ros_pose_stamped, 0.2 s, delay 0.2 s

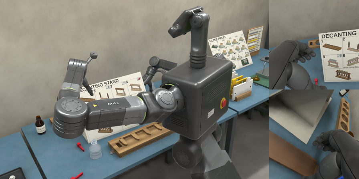R 534 -309 66, 0 0 -100, 26 97 0, 76, tips 15 2 124, 21 92 126, 4 92 125, -12 93 122, -28 94 107. L 439 231 347, 0 -42 -91, -100 0 0, 73, tips 15 -3 125, 21 -90 126, 3 -91 125, -13 -91 122, -28 -92 108. Base. Camera -490 896 910, 61 -65 -45, -75 -66 -4
right_pose: {position: {x: 0.5344, y: -0.3093, z: 0.0657}, orientation: {x: -0.131, y: -0.991, z: 0.002, w: 0.002}}
right_gripper: {position: 0.0755}
right_thumb: {thumb_x: 0.0150, thumb_y: 0.0018, thumb_z: 0.1242}
right_index: {index_x: 0.0210, index_y: 0.0925, index_z: 0.1255}
right_middle: {middle_x: 0.0040, middle_y: 0.0922, middle_z: 0.1253}
right_ring: {ring_x: -0.0124, ring_y: 0.0933, ring_z: 0.1216}
right_little: {little_x: -0.0278, little_y: 0.0941, little_z: 0.1074}
left_pose: {position: {x: 0.4389, y: 0.2305, z: 0.3474}, orientation: {x: 0.692, y: -0.689, z: 0.153, w: 0.151}}
left_gripper: {position: 0.0726}
left_thumb: {thumb_x: 0.0148, thumb_y: -0.0030, thumb_z: 0.1246}
left_index: {index_x: 0.0208, index_y: -0.0905, index_z: 0.1255}
left_middle: {middle_x: 0.0035, middle_y: -0.0907, middle_z: 0.1254}
left_ring: {ring_x: -0.0129, ring_y: -0.0910, ring_z: 0.1216}
left_little: {little_x: -0.0278, little_y: -0.0925, little_z: 0.1081}
base: {forward: 0.0000, left: 0.0000, turn_left: 0.000}

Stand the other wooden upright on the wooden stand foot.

right_pose: {position: {x: 0.5328, y: -0.3086, z: 0.0219}, orientation: {x: -0.131, y: -0.991, z: -0.002, w: -0.001}}
right_gripper: {position: 0.0757}
right_thumb: {thumb_x: 0.0152, thumb_y: 0.0015, thumb_z: 0.1242}
right_index: {index_x: 0.0210, index_y: 0.0921, index_z: 0.1250}
right_middle: {middle_x: 0.0041, middle_y: 0.0924, middle_z: 0.1253}
right_ring: {ring_x: -0.0125, ring_y: 0.0934, ring_z: 0.1217}
right_little: {little_x: -0.0279, little_y: 0.0940, little_z: 0.1073}
left_pose: {position: {x: 0.4392, y: 0.2305, z: 0.3472}, orientation: {x: 0.692, y: -0.689, z: 0.153, w: 0.151}}
left_gripper: {position: 0.0724}
left_thumb: {thumb_x: 0.0148, thumb_y: -0.0033, thumb_z: 0.1246}
left_index: {index_x: 0.0207, index_y: -0.0910, index_z: 0.1255}
left_middle: {middle_x: 0.0035, middle_y: -0.0908, middle_z: 0.1254}
left_ring: {ring_x: -0.0128, ring_y: -0.0911, ring_z: 0.1215}
left_little: {little_x: -0.0277, little_y: -0.0923, little_z: 0.1082}
base: {forward: -0.0001, left: 0.0002, turn_left: 0.000}
